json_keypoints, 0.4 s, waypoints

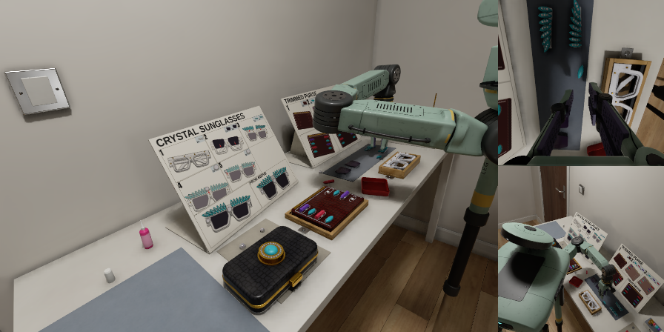R 298 -403 72, 0 1 -100, -75 66 1, 26. Base. Camera 734 513 401, 7 -92 -39, -99 -4 -10
{"arm": {"points": [298.5, -404.1, 192.2, 315.6, -418.4, 72.1, 281.0, -388.0, 72.4]}, "base": [0.0, 0.0, 0.000]}

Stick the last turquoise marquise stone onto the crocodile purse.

{"arm": {"points": [279.5, -428.8, 165.2, 291.7, -448.2, 45.2, 266.1, -409.9, 45.2]}, "base": [0.1, 0.1, 0.000]}
